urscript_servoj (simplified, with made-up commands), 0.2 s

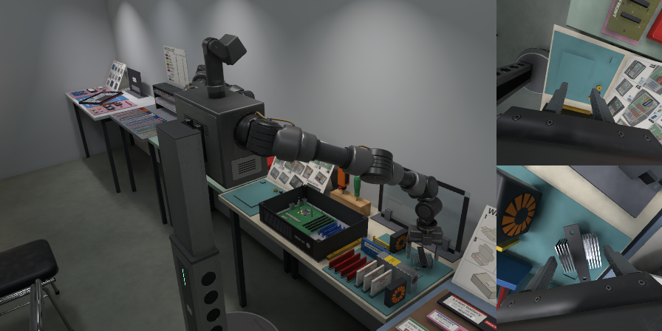R joints 70 33 -122 32 -50 24 -122, 576 -517 52, -1 0 -100, 71 -70 0, 88. L joints 100 59 -122 130 -68 -11 -107, 372 373 232, 0 0 -100, 99 10 0, 43. Torso joints 879. Base. Camera -601 -1277 1054, 46 78 -42, 84 -54 -7
right: servoj([1.2230, 0.5688, -2.1237, 0.5600, -0.8806, 0.4102, -2.1374])
right: rq_move(51)
left: servoj([1.7506, 1.0309, -2.1360, 2.2602, -1.1895, -0.1861, -1.8696])
left: rq_move(155)
set_torso([0.879])
set_base([0.000, 0.000, 0.0000])

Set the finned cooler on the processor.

right: servoj([1.1780, 0.5213, -2.1574, 0.4623, -0.8422, 0.4672, -2.1352])
left: servoj([1.7509, 1.0322, -2.1362, 2.2630, -1.1899, -0.1876, -1.8680])
set_base([0.000, 0.000, -0.0006])
